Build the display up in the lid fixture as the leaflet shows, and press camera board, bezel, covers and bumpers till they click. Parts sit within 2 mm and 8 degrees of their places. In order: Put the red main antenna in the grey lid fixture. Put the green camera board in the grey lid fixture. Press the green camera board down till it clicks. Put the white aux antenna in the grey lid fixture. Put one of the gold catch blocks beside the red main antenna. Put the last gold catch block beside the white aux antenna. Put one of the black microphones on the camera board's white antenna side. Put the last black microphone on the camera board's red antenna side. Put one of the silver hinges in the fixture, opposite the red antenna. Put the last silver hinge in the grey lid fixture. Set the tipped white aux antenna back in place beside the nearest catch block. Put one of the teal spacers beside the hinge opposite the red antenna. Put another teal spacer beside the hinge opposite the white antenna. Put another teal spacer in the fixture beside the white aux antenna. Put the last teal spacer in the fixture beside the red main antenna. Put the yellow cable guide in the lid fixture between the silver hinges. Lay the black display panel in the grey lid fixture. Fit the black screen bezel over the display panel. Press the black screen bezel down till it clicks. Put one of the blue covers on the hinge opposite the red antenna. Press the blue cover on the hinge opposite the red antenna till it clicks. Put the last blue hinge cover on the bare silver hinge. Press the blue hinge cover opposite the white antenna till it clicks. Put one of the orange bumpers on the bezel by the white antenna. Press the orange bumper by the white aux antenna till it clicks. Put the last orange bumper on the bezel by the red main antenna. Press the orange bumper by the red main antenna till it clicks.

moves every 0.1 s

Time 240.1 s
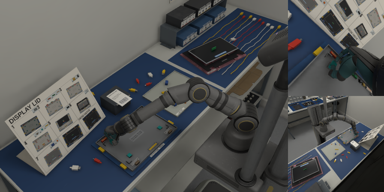C543 R463785478500600500425500567006t516525591i516551592m506538552e554708482

hold
hold
hold
R500502500
R501505501
R501508501
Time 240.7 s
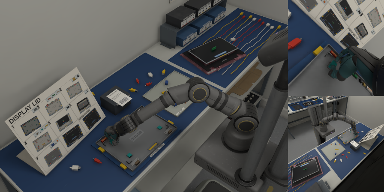C543 R463786478500600500425500567006t516525591i516551592m506538552e554708482

R502509501
hold
Rt499506498
hold
hold
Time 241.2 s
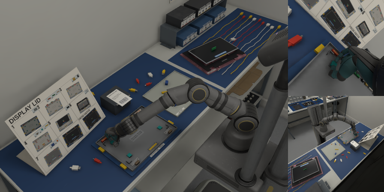C543 R463789478500600500425500567007t515524591i516550591m506538552e554709481

R500501501
R500503501t500505498i500495498
Rt500502499i500498499
Rt500499500i500501500
Rt500498500i500502500
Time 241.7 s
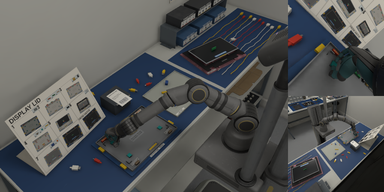C543 R463789478500600500425500567007t514524591i516551591m506538552e554709481

Rt500497500i500502500
Rt500496500i500505500m500500502
Rt500499500i499505500m500499505
Rm500499507
Rm500499506
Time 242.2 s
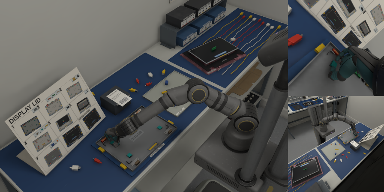C543 R463789478500600500425500567012t514521591i515557591m506536558e554709481

Rm499500505
hold
hold
R500496501m500500501
R501491502500501500500t500497499i500503500
R505483506500505500500t499492500i499508500
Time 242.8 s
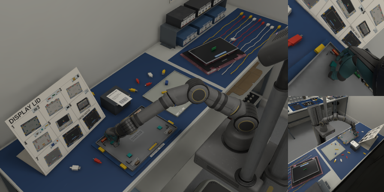C543 R463789478500600500426500567013t514521591i514557592m505536562e554709481

R511478513500510500500t498487501i498513501
R522478527500520500500t499485505i499514505
R532482541500529500500i499510505
R542489553500537500500
R547495560500542500500t500498501e513486512
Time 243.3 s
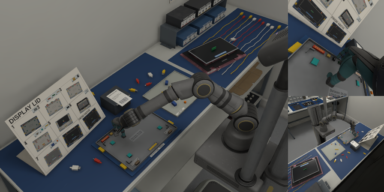C543 R472781489499600500448500585037t513505595i513574597m505536562e559702483

R550498563500545499500
R551499565500547499500
R552500565500547499500
R552500565500547499500
R552500565500546499500
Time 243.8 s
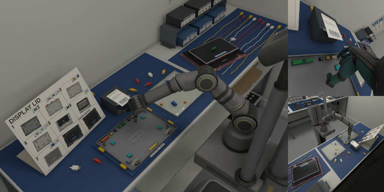C543 R493781516499600500511500599038t513505596i513574597m505536562e563699489

R551500565500546499500
R551500565500546499500
R551500564500546499500e503510529
R551499564501546500500
R551499564501546500500
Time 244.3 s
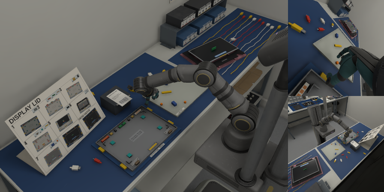C543 R513781542500600500570500572038t513505596i513574597m505536562e564701499

R549500562500545500500
R546501558500542500500
R537505547500533500500
R528508534500524499500
R516510519500514500500
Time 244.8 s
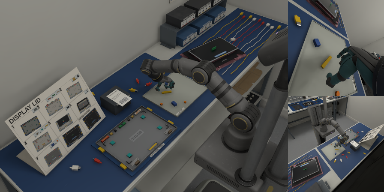C543 R530782565500600500597500524038t513505596i513574597m505536562e565710511

R508509509
R502506503
hold
hold
hold
hold
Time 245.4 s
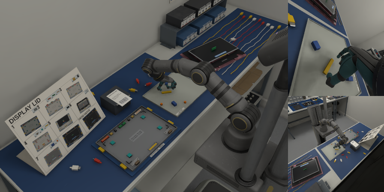C543 R532784567500600500598500518038t513505596i513574597m505536562e565712513

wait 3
R500500500
hold
hold
R501506500
R501511501
R501516502
R500516503
